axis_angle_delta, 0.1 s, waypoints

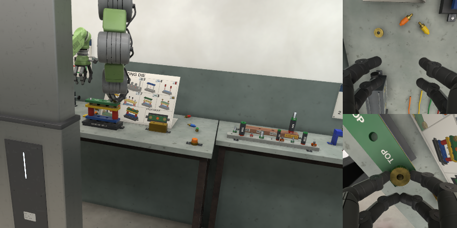R 370 -84 154, 0 0 -100, 83 -56 0, 25, tips 19 -20 146, 18 21 147, -18 6 142, -18 -6 142. L 546 202 186, 0 0 -100, -100 1 0, 56, tips 18 36 146, 18 -36 146, -18 -36 146, -18 35 146. Base. Camera -844 -605 499, 94 18 -30, 22 -97 7

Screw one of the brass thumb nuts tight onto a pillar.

right position: 0.0 -0.1 0.1; rotation: 0.07 -0.07 1.00 2.8; gripper: 2.5; thumb: 0.0 -0.1 0.0; index: 0.0 0.1 0.0; middle: 0.0 0.1 0.0; ring: 0.0 -0.1 0.0
left position: -0.1 -0.1 0.1; rotation: -0.10 0.00 1.00 0.6; gripper: 5.6; thumb: 0.0 0.0 0.0; index: 0.0 0.0 0.0; middle: 0.0 0.0 0.0; ring: 0.0 0.0 0.0
base: -0.1 -0.1 0.0
